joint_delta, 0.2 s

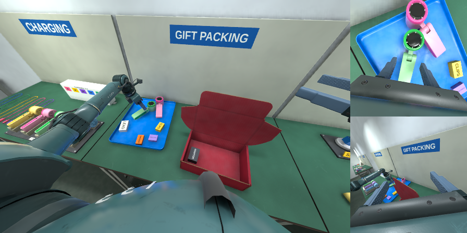R joints 21 28 26 133 -97 79 -12, 425 -234 1212, 70 71 -8, 71 -70 -1, 110. L joints 52 38 -35 57 -119 78 -34, 616 376 873, 28 -20 -94, -57 -82 0, 61. Torso joints 422. Base. Camera 108 21 1352, 69 18 -70, 26 -97 0

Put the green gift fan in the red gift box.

L488477500464487466488497 B500500500
